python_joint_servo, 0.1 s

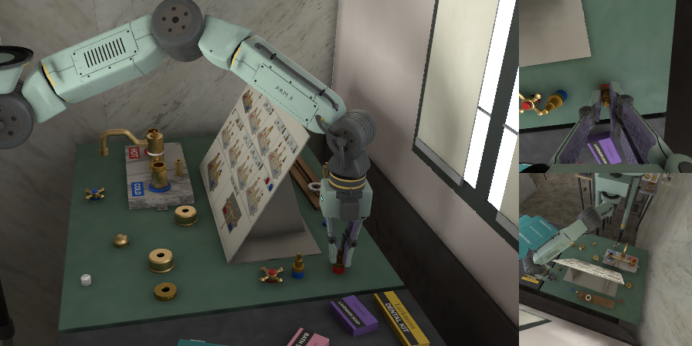R joints 1 118 137 68 -138 -65 55, 811 -249 802, 0 0 -100, 99 -16 0, 11. Torso joints 613. Base. Camera 427 -1116 1456, 22 86 -46, 97 -24 2
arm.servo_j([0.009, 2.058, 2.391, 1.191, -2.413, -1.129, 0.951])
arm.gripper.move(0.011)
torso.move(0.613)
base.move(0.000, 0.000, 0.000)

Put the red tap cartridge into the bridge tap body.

arm.servo_j([-0.011, 2.060, 2.342, 1.189, -2.382, -1.162, 0.938])
arm.gripper.move(0.000)
torso.move(0.612)
